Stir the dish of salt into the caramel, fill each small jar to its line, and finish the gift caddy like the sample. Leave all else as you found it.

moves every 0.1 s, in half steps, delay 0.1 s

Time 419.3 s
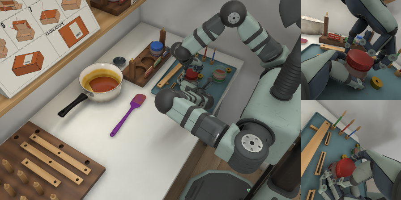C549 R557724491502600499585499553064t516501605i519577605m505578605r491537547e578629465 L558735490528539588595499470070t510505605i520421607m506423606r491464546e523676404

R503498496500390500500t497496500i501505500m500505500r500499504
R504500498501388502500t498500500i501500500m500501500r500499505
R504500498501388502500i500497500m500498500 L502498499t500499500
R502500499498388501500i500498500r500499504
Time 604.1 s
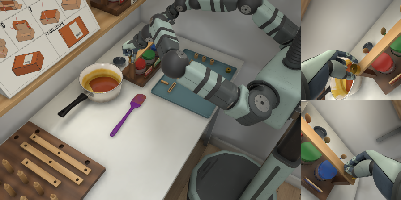C549 R519705545499600501414499552000t513537604i520541605m506540604r492536547e603638500 L488704493499600500586500448009t497476605i527446605m506463559r492465552e527646417

Lt515506500i486495500
Lt511501500i491500500
Lt505494499i497507499
Lt502488498i501512498
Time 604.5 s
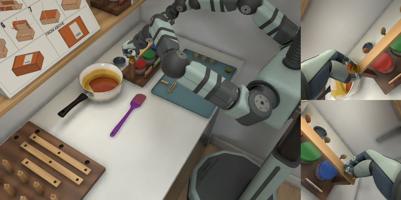C549 R519705545499600501414499552000t513537604i520541605m506540604r492536547e603638500 L488704493499600500586500448017t513482605i513441606m506463559r492465552e527646417

Lt498488498i501512498
Lt498489498i501510498
Lt497489498i502510498
Lt497488498i503510497
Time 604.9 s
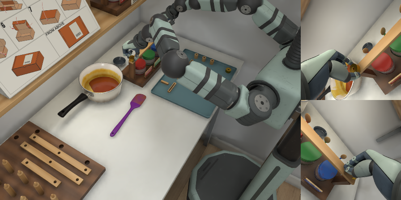C549 R519705545499600501414499552000t513537604i520541605m506540604r492536547e603638500 L488704493499600500586500448012t512479605i513445606m506463559r492465552e527646417

Lt496487498i504511497
Lt496486498i505511497
Lt496485498i504512497
Lt497485498i503513497
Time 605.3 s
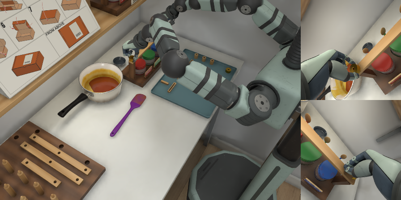C549 R519705545499600501414499552000t513537604i520541605m506540604r492536547e603638500 L488704493499600500586500448011t507478605i519446606m506463559r492465552e527646417

Lt499485498i501513497
Lt496496499i504503499
Lt496498499i504500499
Lt495500499i504498500
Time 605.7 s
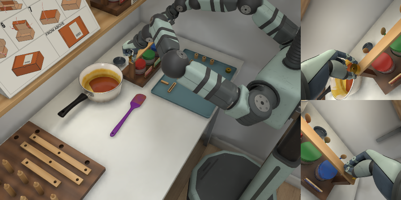C549 R519705545499600501414499552000t513537604i520541605m506540604r492536547e603638500 L488704493499600500586500448006t499474605i525449605m506463559r492465552e527646417

Lt498502500i502497500
Lt504506500i496494500
Lt512508501i489492500
Lt516507500i485493500
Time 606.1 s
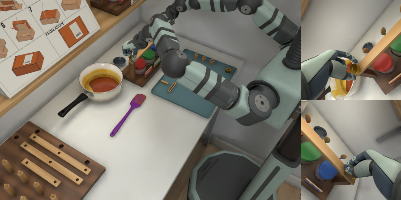C549 R519705545499600501414499552000t513537604i520541605m506540604r492536547e603638500 L488704493499600500586500448010t499477605i525445605m506463559r492465552e527646417

Lt513503500i489498500
Lt507496499i494504499
Lt502490498i499511498
Lt500487498i501513498
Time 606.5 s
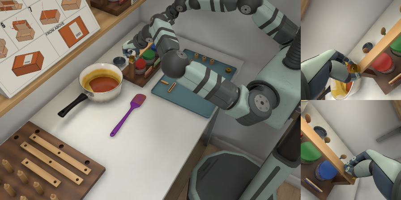C549 R519705545499600501414499552000t513537604i520541605m506540604r492536547e603638500 L488704493499600500586500448015t513480605i512442605m506463559r492465552e527646417

Lt498489498
Lt498489498i502510498
Lt497489497i503510497
Lt496488498i504511497
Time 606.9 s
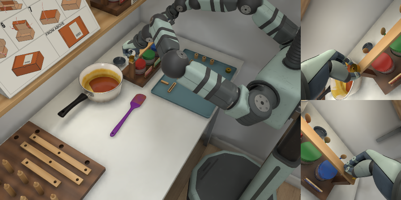C549 R519705545499600501414499552000t513537604i520541605m506540604r492536547e603638500 L488704493499600500586500448012t512479605i513445605m506463559r492465552e527646417

Lt496487498i505511497
Lt496486498i505512497
Lt497485498
Lt498485498i501513497
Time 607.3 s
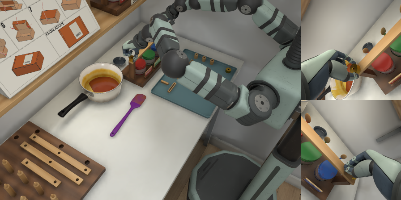C549 R519705545499600501414499552000t513537604i520541605m506540604r492536547e603638500 L488704493499600500586500448010t505477605i521447605m506463559r492465552e527646417

Lt500485498
Lt496497500i504502500
Lt495500500i505499500
Li504498500
